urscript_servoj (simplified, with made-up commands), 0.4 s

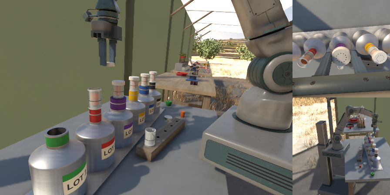R joints -29 24 3 91 -2 65 13, 508 273 301, 1 0 -100, 33 -94 1, 42. Torso joints 518. Base. Camera 49 613 338, 61 -75 -27, -76 -64 6
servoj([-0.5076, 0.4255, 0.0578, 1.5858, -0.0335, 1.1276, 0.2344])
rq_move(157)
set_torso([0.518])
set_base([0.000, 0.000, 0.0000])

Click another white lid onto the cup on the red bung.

servoj([-0.6711, 0.4334, 0.0971, 1.6082, -0.0502, 1.1002, 0.4415])
rq_move(185)
